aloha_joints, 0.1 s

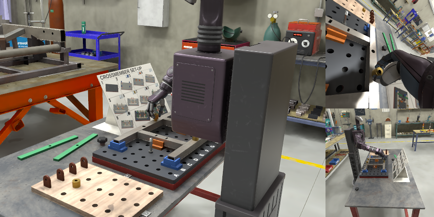R joints 73 74 -93 75 129 -56 -77, 461 -385 87, 0 1 -100, 49 87 1, 18, tips 13 23 104, 20 53 105, 6 55 105, -9 36 47, -18 35 43. Torso joints 695. Base. Camera -338 837 588, 50 -81 -31, -84 -54 3
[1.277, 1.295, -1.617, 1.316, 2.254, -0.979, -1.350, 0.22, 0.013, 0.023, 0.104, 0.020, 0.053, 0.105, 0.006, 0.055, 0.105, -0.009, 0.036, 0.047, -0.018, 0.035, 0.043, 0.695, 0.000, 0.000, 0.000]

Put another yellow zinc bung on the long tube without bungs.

[1.257, 1.286, -1.616, 1.302, 2.265, -0.966, -1.369, 0.04, 0.015, 0.038, 0.100, 0.019, 0.045, 0.103, 0.006, 0.047, 0.103, -0.009, 0.036, 0.047, -0.018, 0.035, 0.043, 0.695, 0.000, 0.000, -0.001]
